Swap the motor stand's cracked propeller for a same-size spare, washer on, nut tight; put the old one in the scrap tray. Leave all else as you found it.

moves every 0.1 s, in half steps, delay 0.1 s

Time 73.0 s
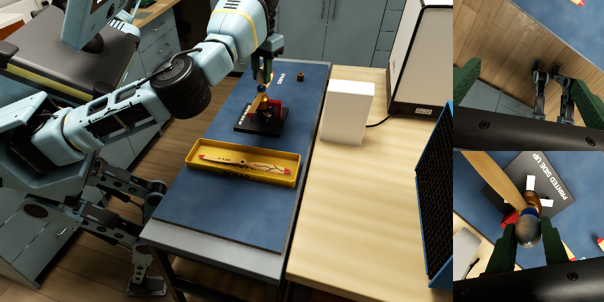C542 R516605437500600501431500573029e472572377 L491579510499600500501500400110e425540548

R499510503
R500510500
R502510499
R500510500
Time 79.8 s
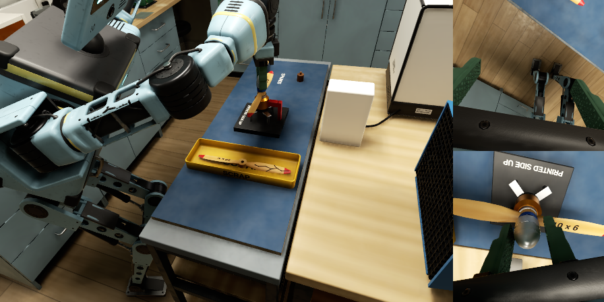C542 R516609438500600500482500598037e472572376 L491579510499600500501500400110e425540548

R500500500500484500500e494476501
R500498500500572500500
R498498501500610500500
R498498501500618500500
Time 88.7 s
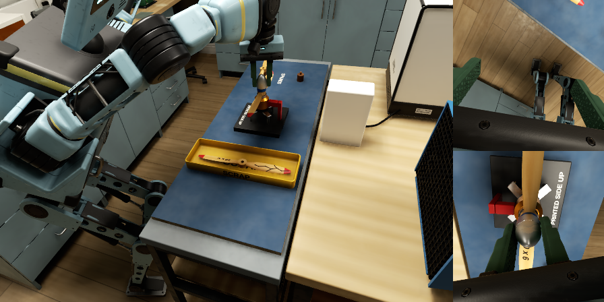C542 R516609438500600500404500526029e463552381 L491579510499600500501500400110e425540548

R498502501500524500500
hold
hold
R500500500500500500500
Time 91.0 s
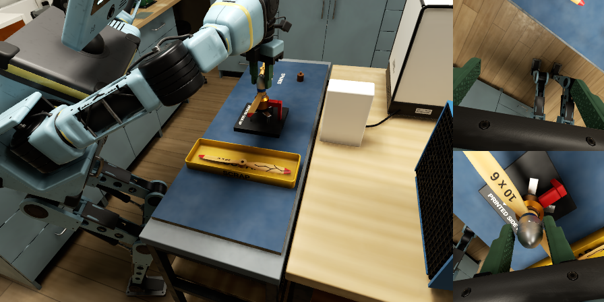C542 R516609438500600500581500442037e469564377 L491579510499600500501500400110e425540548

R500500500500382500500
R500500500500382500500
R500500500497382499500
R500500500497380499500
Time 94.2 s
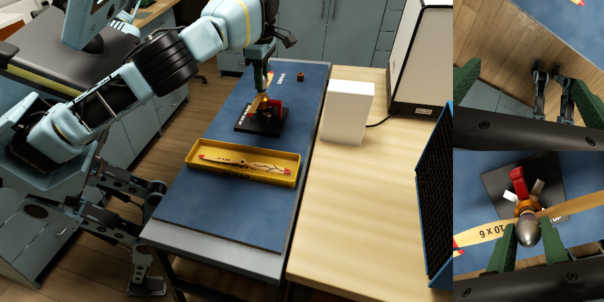C542 R516609438500600500448500414029e467559378 L491579510499600500501500400110e425540548

R501500502502620499500e488478508
R501500502502618499500
R501500502502618499500
R501500502502618499500
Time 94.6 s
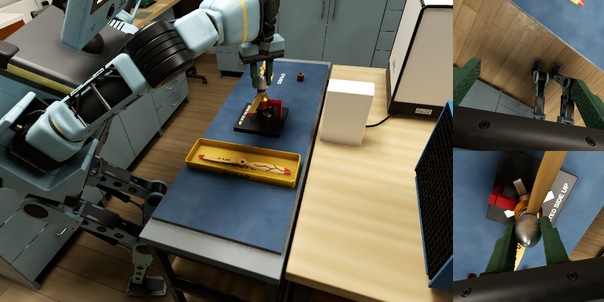C542 R516609438500600500401500487029e465555380 L491579510499600500501500400110e425540548

R500500500502582499500
R498500501500534500500
R498500501500508500500
hold
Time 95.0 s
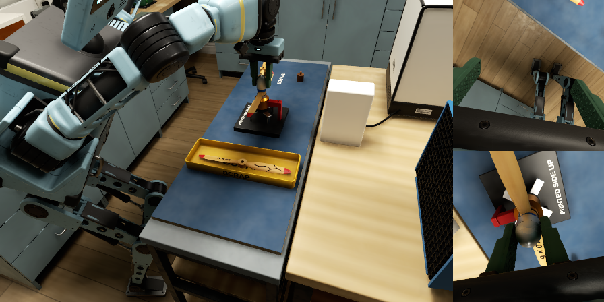C542 R516609438500600500411500545029e463553381 L491579510499600500501500400110e425540548

R498500501500498500510
R498500501500464500508
R498500501500416500500
R498500501500390500500
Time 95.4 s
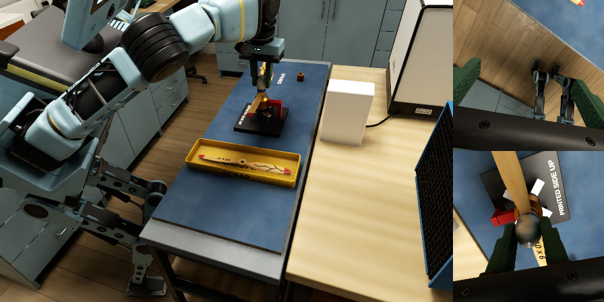C542 R516609438500600500407500536029e464553380 L491579510499600500501500400110e425540548

R500500500499382498500
R502502499499384498500
R502500499498384501500e505512497
R500500500498384501500
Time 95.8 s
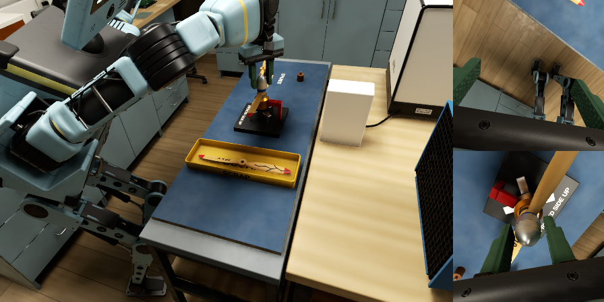C542 R516609438501600500411501454037e466557378 L491579510499600500501500400110e425540548

R500500500500384500500
R500500500500384500500
R500500500500384500500
R500500500500384500500
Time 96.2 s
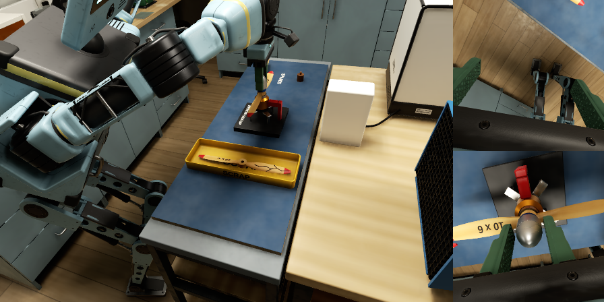C542 R516609438500600500479500402037e468560377 L491579510499600500501500400110e425540548

R500502500500384500500
R500500500500384500500
R500500500499386498500e504506500
R500500500499386498500
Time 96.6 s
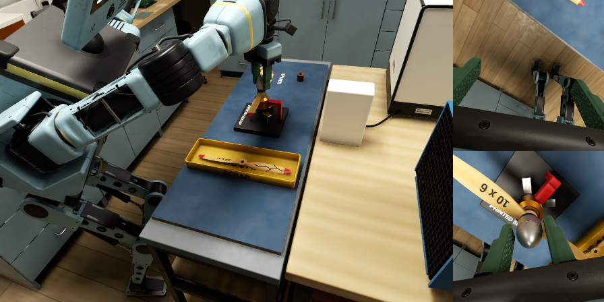C542 R516609438500600501562501422037e469564376 L491579510499600500501500400110e425540548

R500500500498386501500
R500500500498386501500
R500500500500384500500
R500500500500384500500
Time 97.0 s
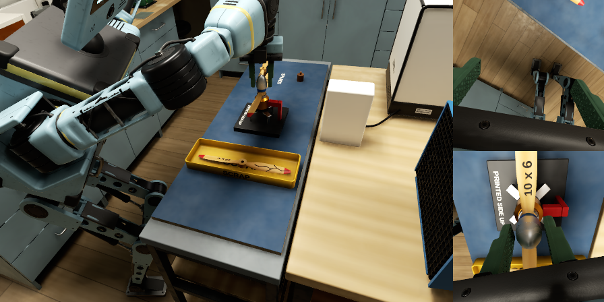C542 R516609438500600500600500497037e470566376 L491579510499600500501500400110e425540548

R500500500500386500463
R500500500500454500500
R500500500500546500500e496490502
R500500500500600500500
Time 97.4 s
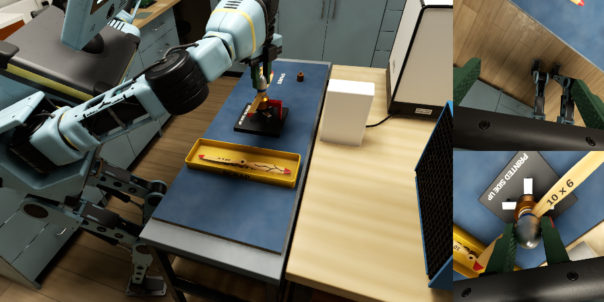C542 R516609438500600501580500560029e471568376 L491579510499600500501500400110e425540548

R500502500500616500500
R500502500500618500500
R500500500500616500500
R500500500500614500500
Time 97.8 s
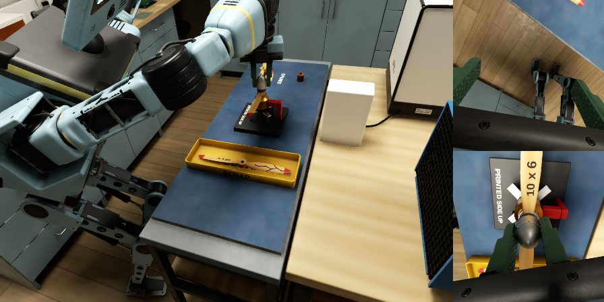C542 R516609438500600500598500483028e470566376 L491579510499600500501500400110e425540548

R498500501502616499500e494482501
R498500501502616499500
R498500501500616500500
R498500501501616502500
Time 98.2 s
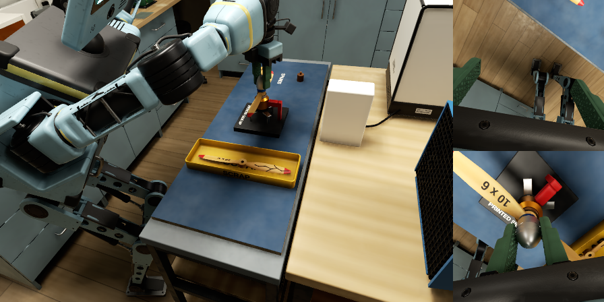C542 R516609438501600500550500413028e469563377 L491579510499600500501500400110e425540548

R496500502503614501500
R496500502500616500500e491482505
R496500502500614500500
R497500504502614499500
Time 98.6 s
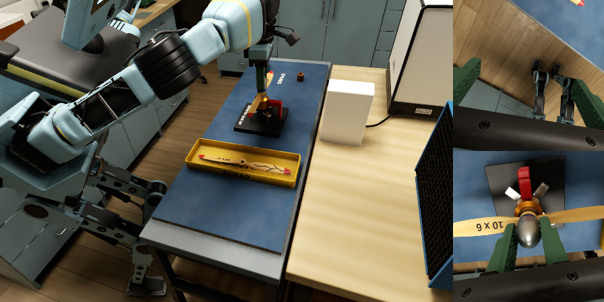C542 R516609437500600500465500406028e467560377 L491579510499600500501500400110e425540548

R497500504502616499500
R502500499500476500500
hold
hold
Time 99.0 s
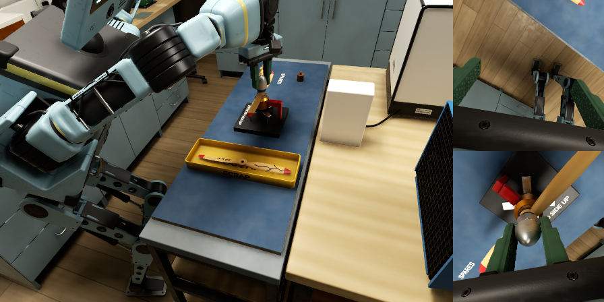C542 R516609438500600500423500436028e466558378 L491579510499600500501500400110e425540548

hold
hold
R502500499500530500500
R504500498500562500500
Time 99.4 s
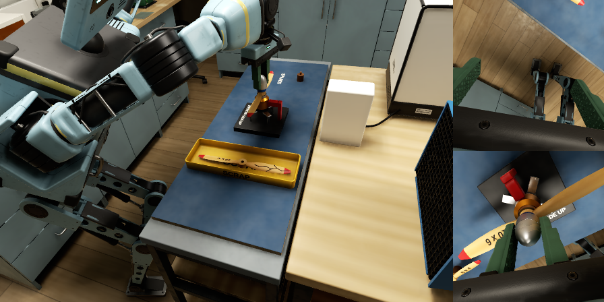C542 R516609438500600500438500422028e467559378 L491579510499600500501500400110e425540548

R502500499500574500500
R500500500500574500500
R500500500500574500500e490484507
R500500500500572500500
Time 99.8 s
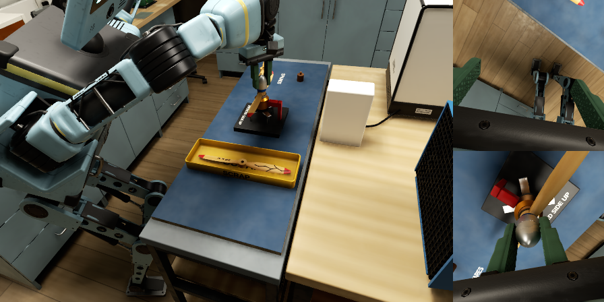C542 R516609438500600500405500467027e465556379 L491579510499600500501500400110e425540548

R500500500500548500500
hold
R499500498500506500500
hold
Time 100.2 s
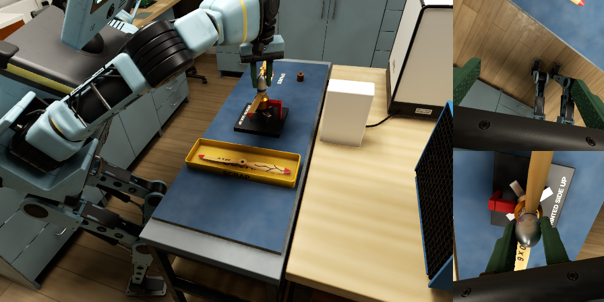C542 R516609438500600500400500493029e465555379 L491579510499600500501500400110e425540548

hold
R499500498500502500515
hold
hold
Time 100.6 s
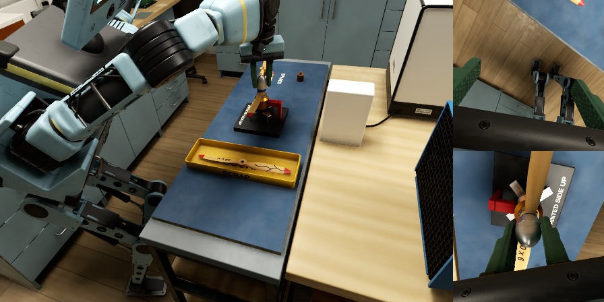C542 R516609438500600500400500494031e465555379 L491579510499600500501500400110e425540548

hold
R501496502
R501476502
R498456501500500500540
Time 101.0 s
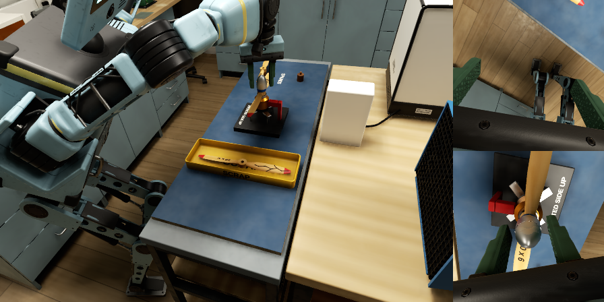C542 R516609437500600500400500495044e465555379 L491579510499600500501500400110e425540548

R494442497500498500540
R488440490500496500540
R476448479500490500540
R460460467500484500536
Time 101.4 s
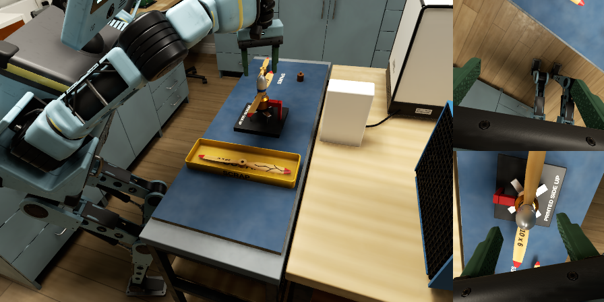C542 R515598437500600500400500493074e462551380 L491579510499600500501500400110e425540548

R441466452500478500500e480468422
R429466445500474500500e484480407
R428466443498474501500e486496408
R434470446498476501500e484500421
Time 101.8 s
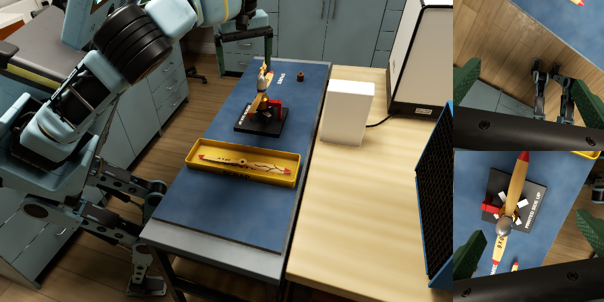C542 R501588425501600500403501475110e458545359 L491579510499600500501500400110e425540548

R448478457501480502500e483498441
R463484472501486502500e491502462
R482492487e500506482
R495498496
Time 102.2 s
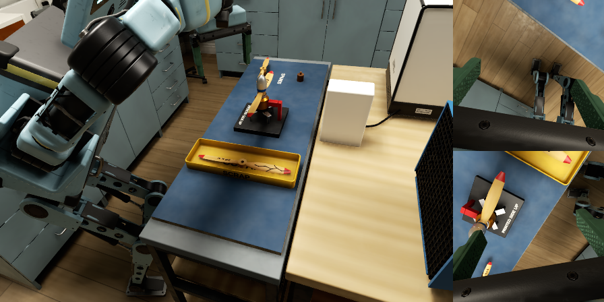C542 R491584418501600500407501463110e455545350 L491579510499600500501500400110e425540548

R500500500
hold
hold
hold
R502502499
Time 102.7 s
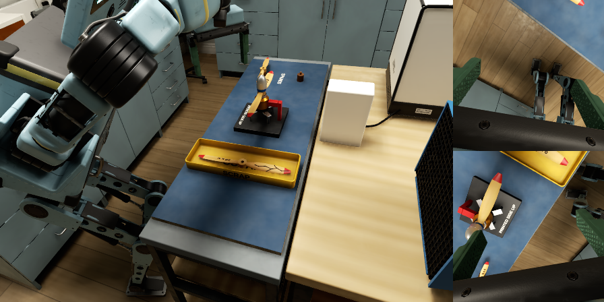C542 R491583417500600500407500463110e455545350 L491579510499600500501500400110e425540548

hold
R500502500
hold
hold
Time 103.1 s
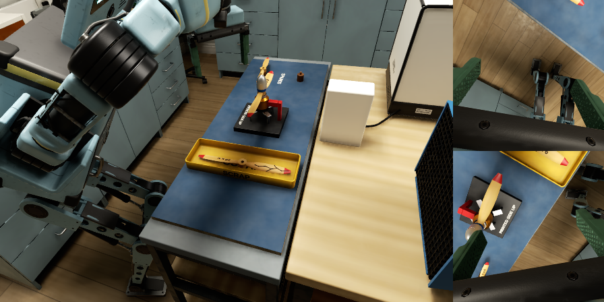C542 R491584417500600500407500463110e455545350 L491579510499600500501500400110e425540548

hold
hold
hold
hold
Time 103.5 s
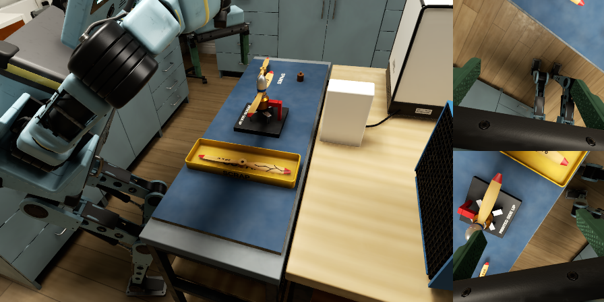C542 R491584417500600500407500463110e455545350 L491579510499600500501500400110e425540548

hold
hold
hold
hold
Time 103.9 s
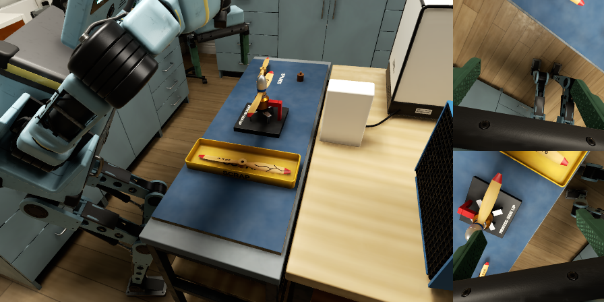C542 R491584417500600500407500463110e455545350 L491579510499600500501500400110e425540548

done
